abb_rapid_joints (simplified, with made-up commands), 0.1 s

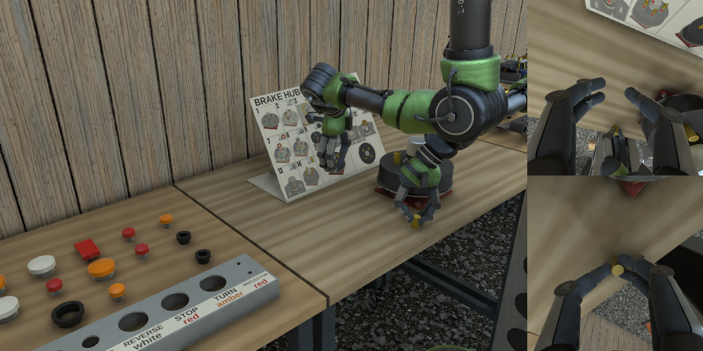R joints -79 -13 92 -26 -46 -138, 177 108 30, 0 0 -100, -64 -77 0, 6, tips 0 -11 144, 12 11 147, -12 11 146. L joints 6 -15 110 39 -88 100, 380 180 123, 0 0 -100, 25 -97 0, 26, tips 0 22 145, 12 -21 146, -12 -21 146. Torso joints 837. Base. Camera -415 961 618, 74 -52 -43, -59 -81 -5
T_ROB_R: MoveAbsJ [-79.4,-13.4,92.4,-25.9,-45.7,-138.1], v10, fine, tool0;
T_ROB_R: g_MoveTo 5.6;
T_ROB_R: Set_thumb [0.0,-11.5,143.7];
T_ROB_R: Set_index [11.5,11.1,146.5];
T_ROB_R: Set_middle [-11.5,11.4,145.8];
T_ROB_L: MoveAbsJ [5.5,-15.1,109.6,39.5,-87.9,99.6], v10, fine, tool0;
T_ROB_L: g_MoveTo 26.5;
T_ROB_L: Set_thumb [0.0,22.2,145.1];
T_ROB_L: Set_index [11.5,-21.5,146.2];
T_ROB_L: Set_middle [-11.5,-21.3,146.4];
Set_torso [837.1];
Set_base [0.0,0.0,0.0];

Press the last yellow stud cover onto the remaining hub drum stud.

T_ROB_R: MoveAbsJ [-79.4,-13.6,93.1,-25.7,-46.2,-138.4], v30, fine, tool0;
T_ROB_R: g_MoveTo 0.0;
T_ROB_R: Set_thumb [0.0,10.2,132.4];
T_ROB_R: Set_index [11.5,-8.5,137.7];
T_ROB_R: Set_middle [-11.5,-5.6,137.8];
T_ROB_L: Set_thumb [0.0,22.3,145.1];
T_ROB_L: Set_index [11.5,-21.3,146.2];
T_ROB_L: Set_middle [-11.5,-22.1,146.2];
Set_base [-0.1,-0.1,0.0];
